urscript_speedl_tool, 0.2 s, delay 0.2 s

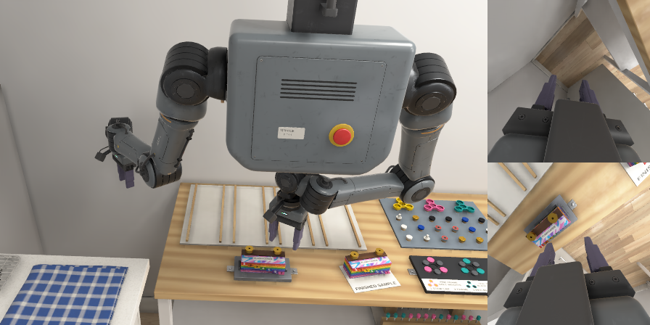R 149 774 907, 0 100 1, 88 0 -48, 60. L -381 841 1276, 0 100 0, 60 0 -80, 47. Base. Camera 1692, 2 51 86, 100 -5 0

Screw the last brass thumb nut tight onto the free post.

speedl(in_tool([-0.001, 0.026, 0.000, 0.00, 0.00, 0.00]), a=5) # right
rq_move(93) # right
speedl(in_tool([0.000, 0.000, 0.000, 0.00, 0.00, 0.00]), a=5) # left
rq_move(127) # left
set_base([0.000, 0.000, 0.00])
